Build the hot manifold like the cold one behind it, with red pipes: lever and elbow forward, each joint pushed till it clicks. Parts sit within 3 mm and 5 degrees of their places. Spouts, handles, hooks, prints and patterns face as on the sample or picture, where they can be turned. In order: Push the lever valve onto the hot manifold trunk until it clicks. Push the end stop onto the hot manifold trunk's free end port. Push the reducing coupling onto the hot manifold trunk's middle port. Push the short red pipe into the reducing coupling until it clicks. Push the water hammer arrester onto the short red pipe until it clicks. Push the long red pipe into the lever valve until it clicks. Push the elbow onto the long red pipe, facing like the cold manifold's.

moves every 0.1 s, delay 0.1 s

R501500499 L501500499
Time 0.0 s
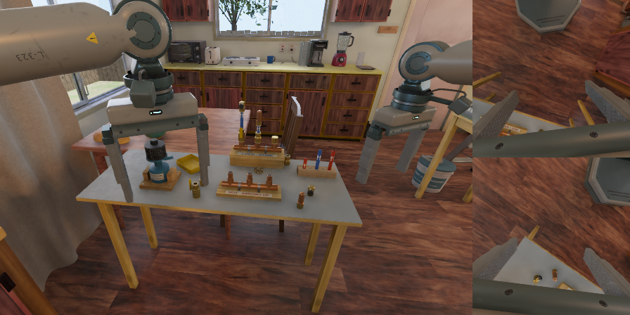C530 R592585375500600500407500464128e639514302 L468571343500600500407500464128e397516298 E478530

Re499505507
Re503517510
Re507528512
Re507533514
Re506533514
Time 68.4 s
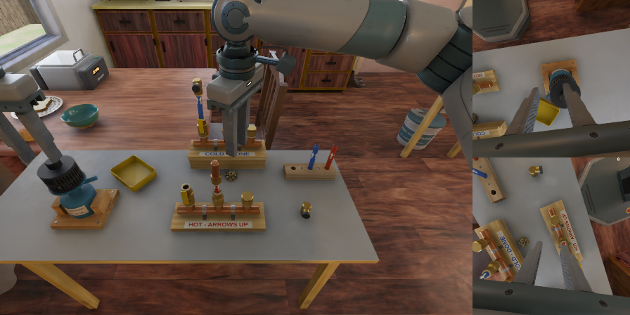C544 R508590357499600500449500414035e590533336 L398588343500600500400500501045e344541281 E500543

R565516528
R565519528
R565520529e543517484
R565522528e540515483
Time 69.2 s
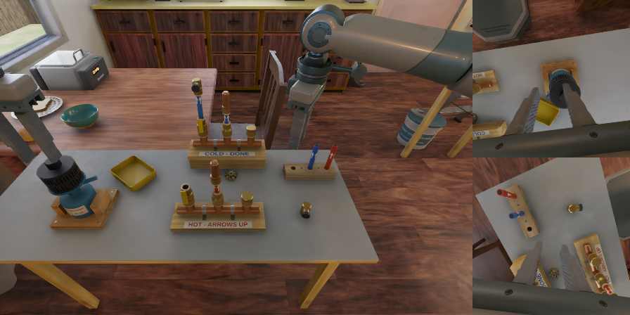C544 R545602373499600500449499414035e617544326 L398588343500600500400500501045e343541281 E500543

R564523527
R563522527
R559521526e518512488
R549519521e512510492
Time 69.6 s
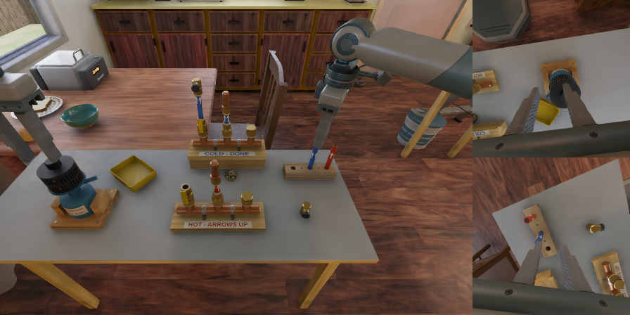C544 R566610383499600500449499414035e624549321 L398588343500600500400500501045e343541281 E500543

R536515515e508505494
R522510508e505505496
hold
hold
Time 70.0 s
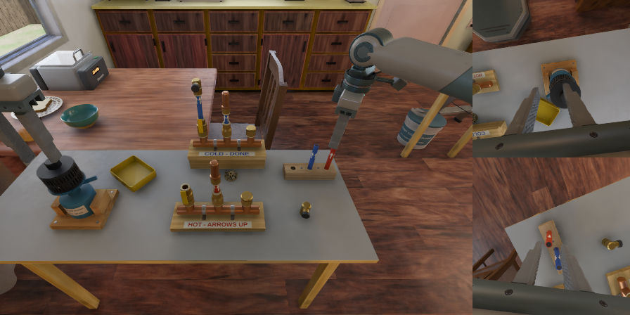C544 R575614387499600500449499414035e627550319 L398588343500600500400500500045e343541281 E500543

hold
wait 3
R500499500
R499499500
hold
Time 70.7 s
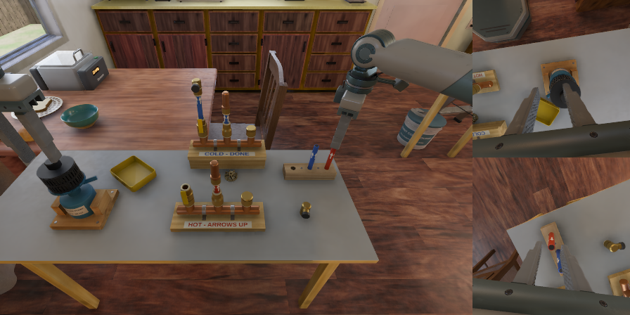C544 R576614387500600500449500414035e627550319 L398588343500600500400500501045e343541281 E500543

hold
hold
hold
R500506499
R500515499
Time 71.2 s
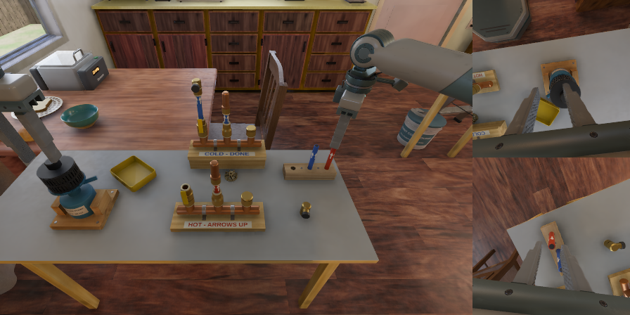C544 R575615388500600500449500414035e627551319 L398588343500600500400500501045e343541281 E500543

R500527499
R500535499
R501535499
R501530499
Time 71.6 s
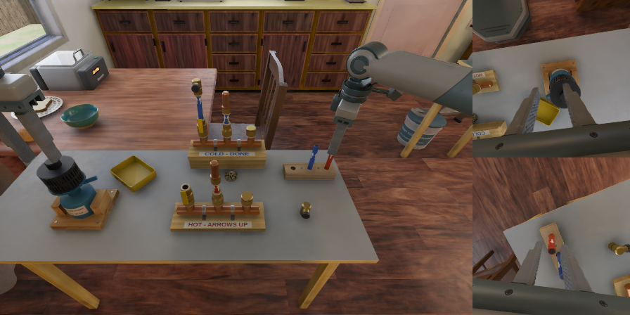C544 R575625388500600500449500414035e627555319 L398588343500600500400500501045e343541281 E500543

R501519499
hold
hold
R500500499
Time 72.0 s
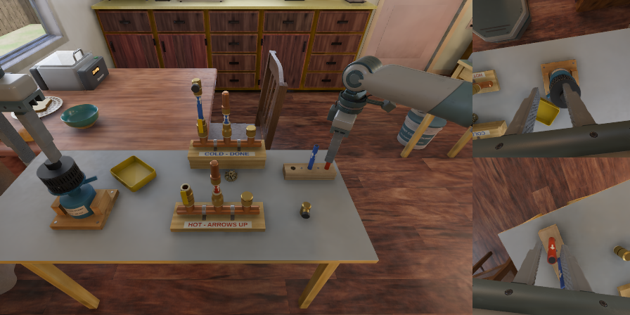C544 R575629388500600500449500414035e627558319 L398588343500600500400500501045e343541281 E500543

hold
hold
R500499499500500500465
hold
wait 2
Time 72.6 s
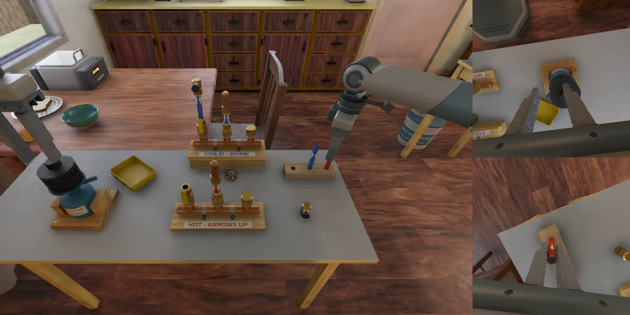C544 R575629388500600500449500414014e627558319 L398588343500600500400500501045e343541281 E500543

R501494499
R501485499
R500469499
R499451500e496476503
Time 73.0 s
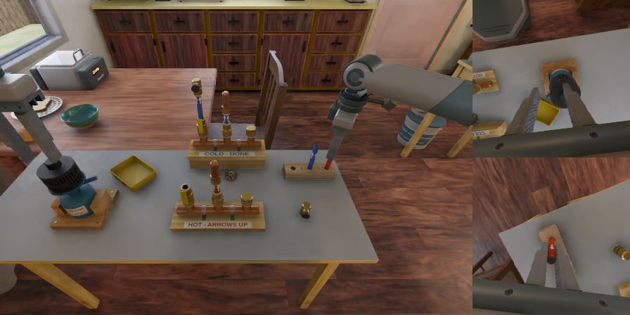C544 R575626388500600500449500414014e627557319 L398588343500600500400500501045e343541281 E500543

R497436502500501500500e492467505
R492428505500502500500e486462508
R483427506500503500500
R471431507500503500500
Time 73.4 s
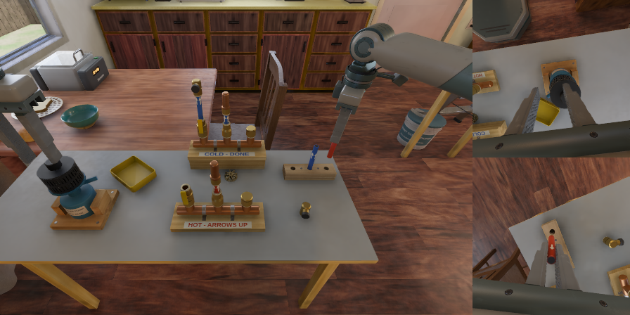C544 R572603389500600500447500415014e624546321 L398588343500600500400500500045e343541281 E500543

R457440504500503499500
R444452499500504499500
R435465493500504499500
R429476487500505500500e458483520
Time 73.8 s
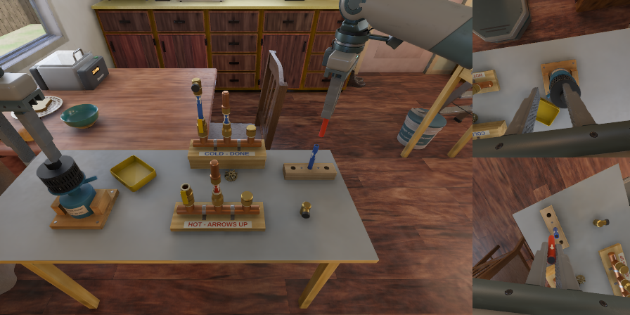C544 R556588390501600500444501417014e613537327 L398588343500600500400500501045e343541281 E500543

R427486481500505501500e459487519
R426493477500505501500e460491517
R427498474500505501500e458493517
R428501471500505501500
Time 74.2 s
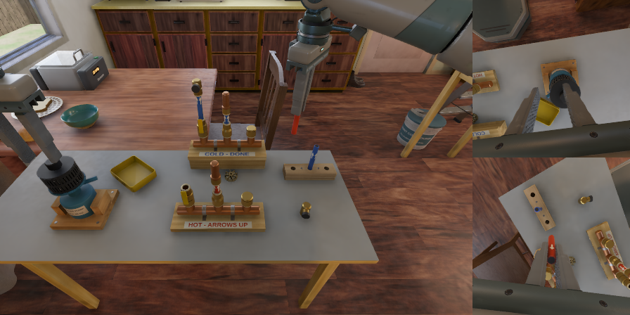C544 R535586384500600500440501420014e601534332 L398588343500600500400500501045e343541281 E500543

R429503469500505500500
R429505466500505501500
R430507465499505501500
R431508463499505501500e454499511
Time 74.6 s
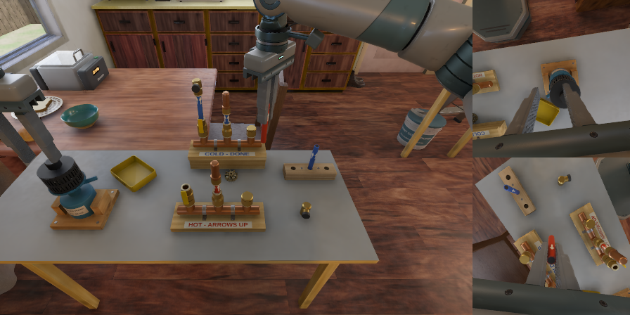C544 R510588374500600500435500424014e588533337 L398588343500600500400500500045e343541281 E500543

R433508462500504501500
R433508461500504500500
R434509459500504500500
R434509458500504500500
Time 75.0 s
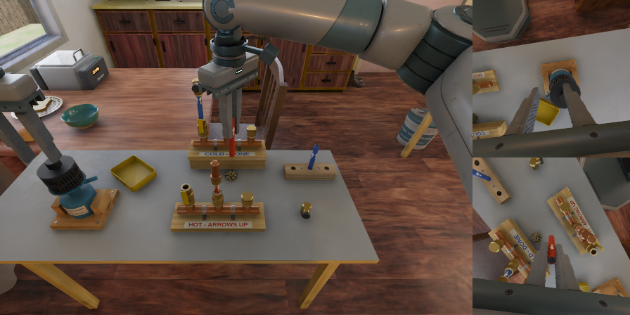C544 R492590364501600500432501427014e573532340 L398588343500600500400500501045e344541281 E500543

R438509458500503501500
R444509460500503501500e451500501
R455509466
R467510474
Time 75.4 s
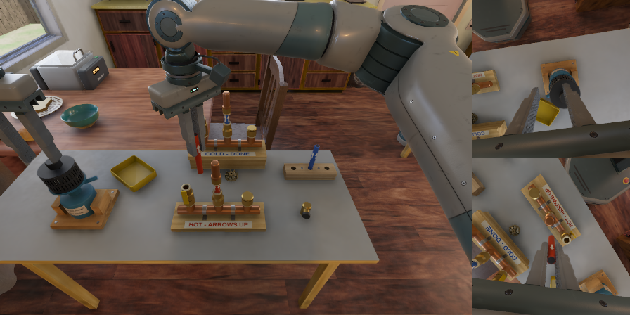C544 R472594351501600500429501429014e558532340 L398588343500600500400500500045e344541281 E500543

R479509483
hold
hold
hold
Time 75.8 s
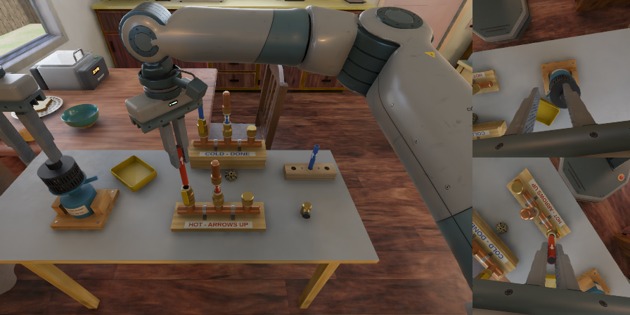C544 R468596348500600500429500429014e553533340 L398588343500600500400500501045e344541281 E500543

R500499498
hold
hold
R501502499
R501506499
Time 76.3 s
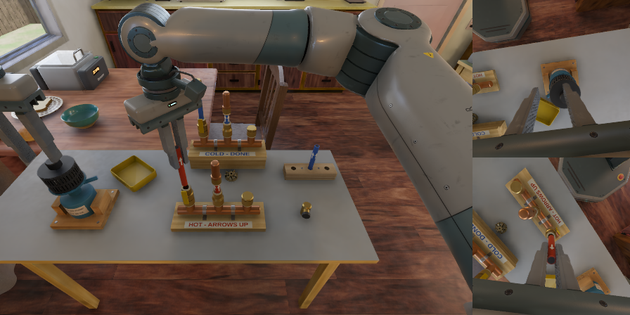C544 R468596348500600500429500429014e553533340 L398588343500600500400500501045e344541281 E500543

R501510499
R501511499
R501513499
R501515499
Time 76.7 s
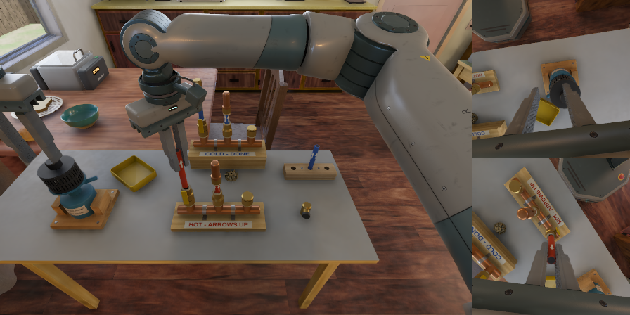C544 R468599348500600500429500429014e553535341 L398588343500600500400500501045e344541281 E500543

R502518499
R501521498
R501518499
R501515498
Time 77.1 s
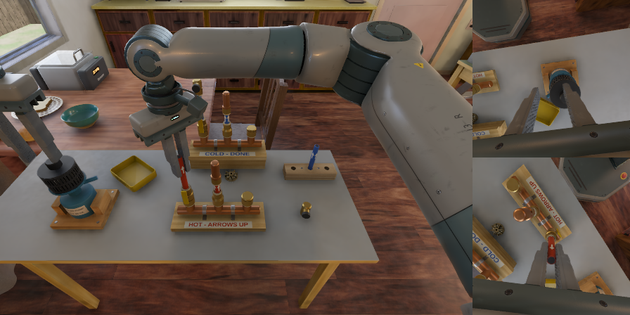C544 R468604348500600500429500429014e553538341 L398588343500600500400500501045e344541281 E500543

R501516498
R501518499
hold
hold
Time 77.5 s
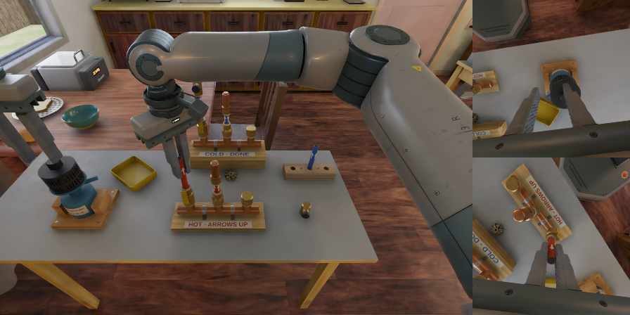C543 R468604349500600501429500429014e552539342 L398588344500600500400500501045e343541282 E500543

hold
R501508498
R501500498
R501498498
hold
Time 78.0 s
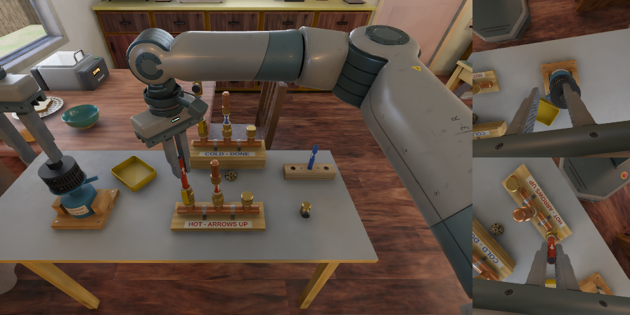C544 R468604348500600500429500429014e553538342 L398588344500600500400500500045e344541282 E500543

hold
hold
hold
hold
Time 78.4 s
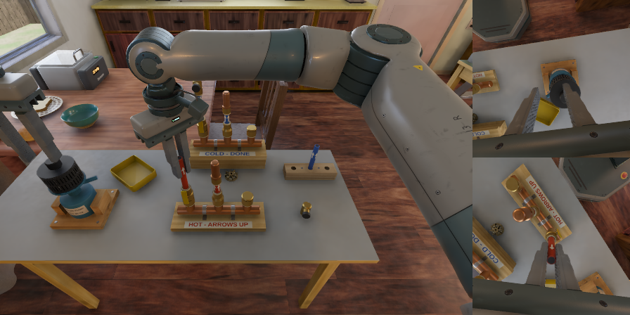C544 R468604348500600500429500429014e553538341 L398588343500600500400500501045e344541281 E500543

R500498498500500500531
R500499498
R501500498
R501501499
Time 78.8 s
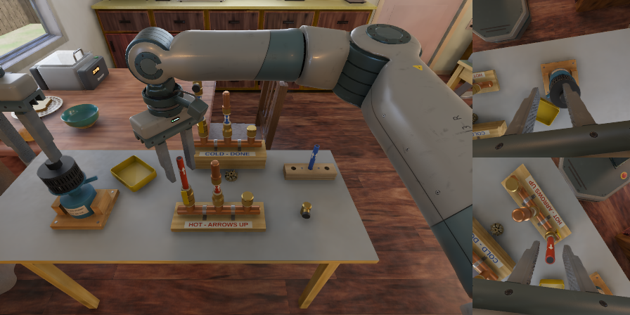C544 R468604348500600500429500429045e553538342 L398588343500600500400500501045e344541281 E500543

R501502500
R501500500
R501492499
R501481499e498489498
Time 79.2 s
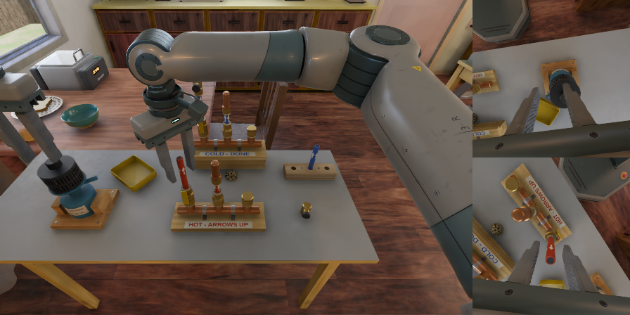C544 R468604348500600500429500429045e553538341 L398588343500600500400500501045e344541281 E500543

R501464499e498476495
R504451499500501500500e498471494
R515447499500504500500e511469493
R529452499500508500500
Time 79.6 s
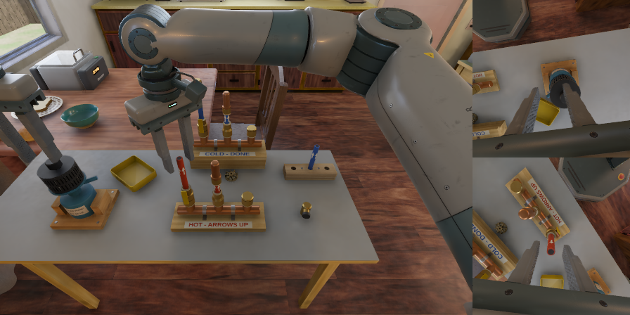C544 R469592348500600500429500430045e554530340 L398588343500600500400500501045e344541281 E500543

R548468500500512500500
R562483500500516500500
R570499501500519500500
R573511500499521500500
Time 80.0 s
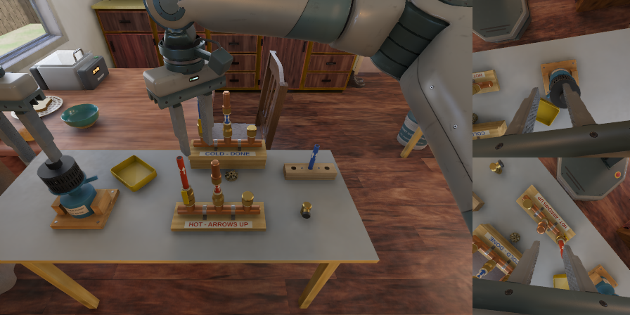C544 R485584348500600501419500441045e569526338 L398588343500600500400500501045e344541281 E500543

R572521500499523500500e568512492
R570528500499524500500
R567533500500525500500
R565537499500525499500
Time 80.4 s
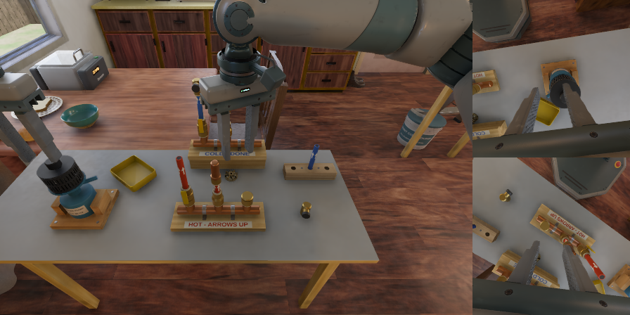C544 R506592349499600500407500463045e591530335 L398588343500600500400500501045e344541281 E500543

R563540500500525499500
R561543500499526499500
R559546500499525500500
R557549500500525500500e549528479
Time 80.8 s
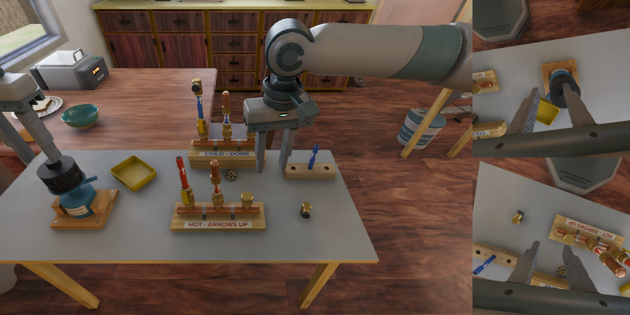C544 R525605349500600500400500490045e608538330 L398588343500600500400500501045e343541281 E500543

R555552500500523500500
R553554499500522500500
R548556499500520500500
R543555499500517500500
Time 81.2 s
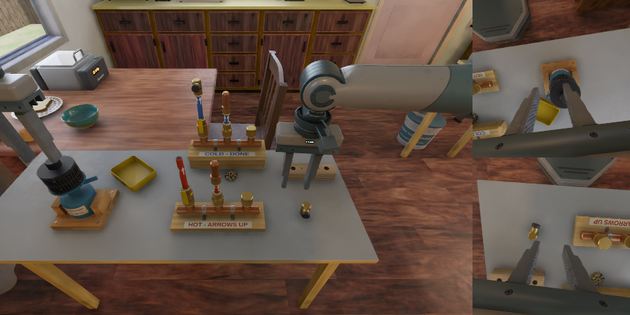C544 R541621349500600500401500514045e622548323 L398588343500600500400500501045e343541281 E500543

R532548499500513500500
R522537499500509500500
R512523499
hold
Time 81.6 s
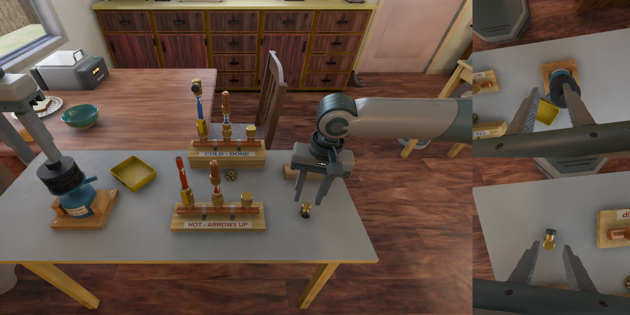C544 R549635349500600499404500526045e628556318 L398588343500600500400500501045e343541281 E500543

R502504500
hold
hold
hold
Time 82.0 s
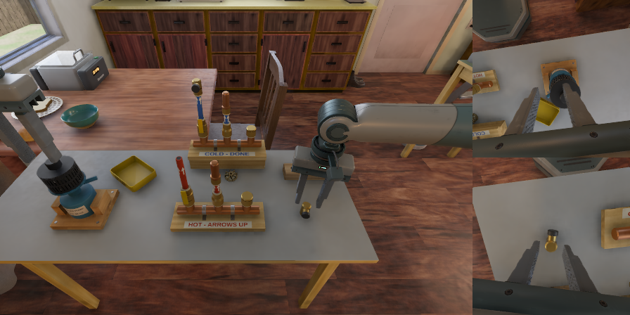C544 R550636349500600500404500527045e628556318 L398588343500600500400500501045e343541281 E500543

R501504499
R501510499501499500500
R501520499e497508502
R501526499500498500500
R500527499
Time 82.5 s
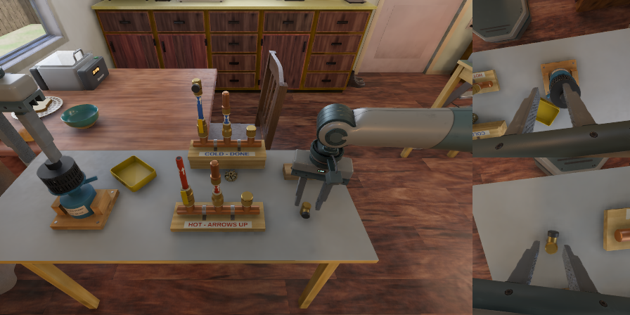C544 R550641349500600500403500526045e628558319 L398588343500600500400500501045e343541281 E500543

R500522499500499500500
R500514499
R500507499
hold
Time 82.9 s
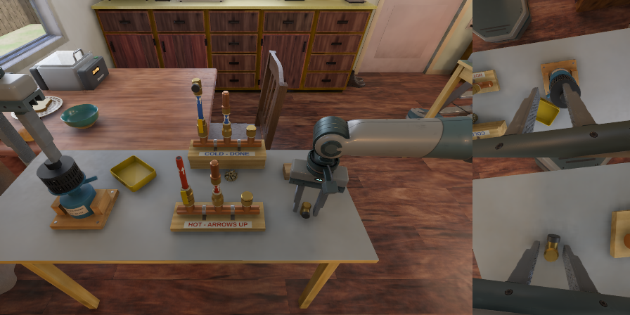C544 R550646349500600500403500525045e627561319 L398588343500600500400500501045e343541281 E500543

hold
hold
R501499499500500500460
R501499499500500500460
R501499499500500500467
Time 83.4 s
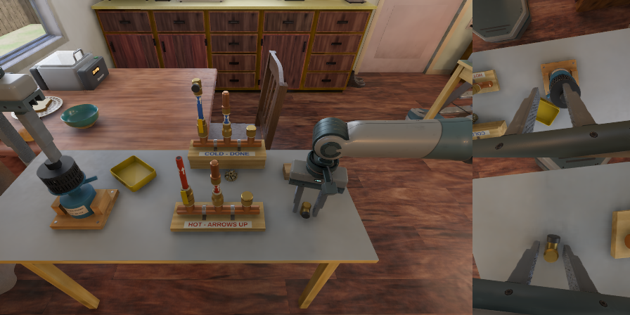C544 R550647349500600500403500525024e627561319 L398588343500600500400500501045e343541281 E500543

hold
R500498499
R500490499
R498478499
R490461499500499500500
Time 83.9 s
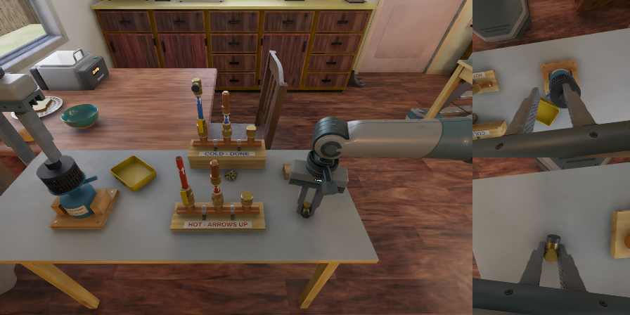C544 R550643349500600500403500525024e627560319 L398588343500600500400500501045e343541281 E500543

R481447499500498500500
R471438498500496500500e477464516
R463434498500495500500e471461519
R457434498500495500500
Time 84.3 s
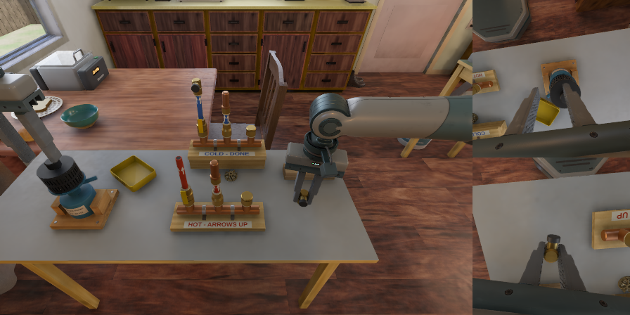C544 R542628349500600500402500522024e623550323 L398587343500600500400500500045e343541281 E500543

R453436497500495500500
R449439497500495500500
R447442497500494500500
R443445497500494500500
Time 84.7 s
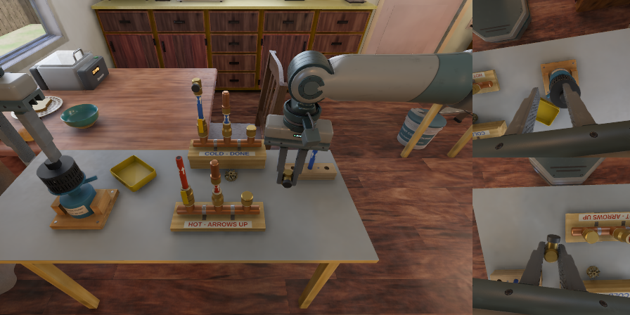C544 R525606349500600500401500516024e610539329 L398588343500600500400500501045e343541281 E500543

R441448497500494500500
R438452497500494500500
R435455497500494501500e437471514
R433459497500494501500e435472511
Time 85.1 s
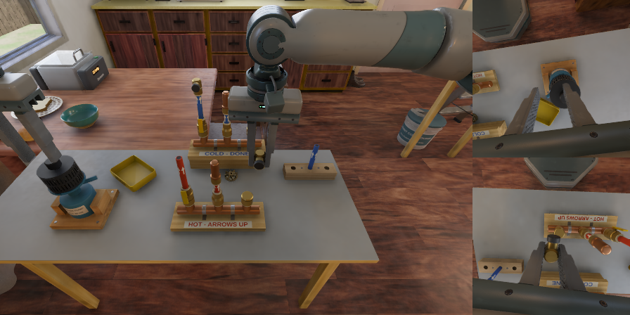C544 R508593348501600500400501510024e592530335 L398588343500600500400500501045e343541281 E500543

R431463497500494501500
R428469497500494501500
R427476497501495500500
R431486496501496500500
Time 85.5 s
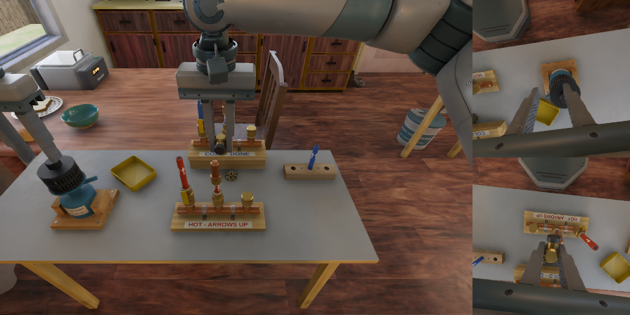C544 R484583348501600499400501503024e570523337 L398588343500600500400500501045e344541281 E500543

R439496496501497501500
R455507497501497501500
R471513498
R486513499
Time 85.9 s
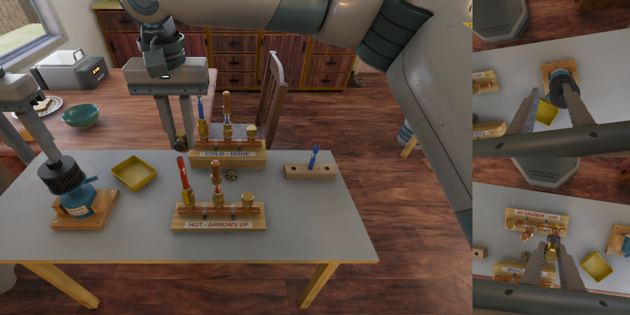C544 R470584347501600500400501500024e554523338 L398588343500600500400500500045e344541281 E500543

hold
hold
hold
hold
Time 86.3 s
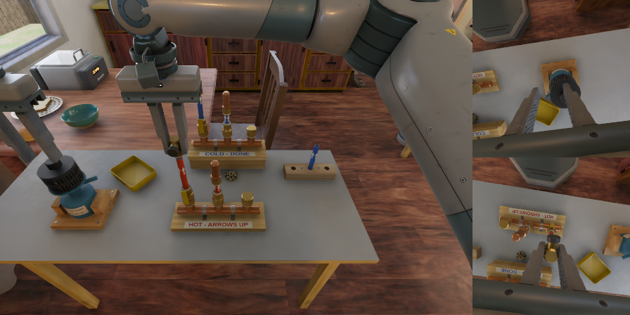C544 R468586347500600500400500500024e553524338 L398588343500600500400500501045e344541281 E500543

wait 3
R502498499
hold
hold
R502502499
R502506499
R502509499
R502511498e500506502
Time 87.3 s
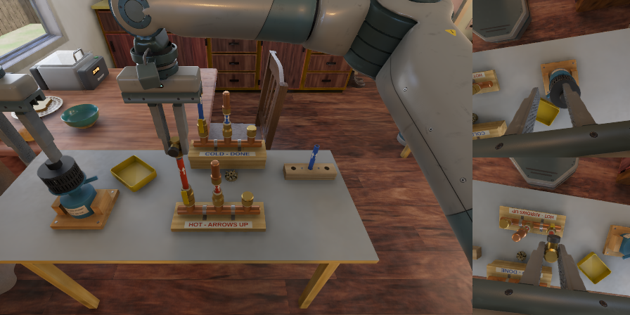C544 R469587348500600500400500500024e553525338 L398588343500600500400500501045e344541281 E500543

R501513498e499507502
R501515498e499507502
R501517499
R502517499
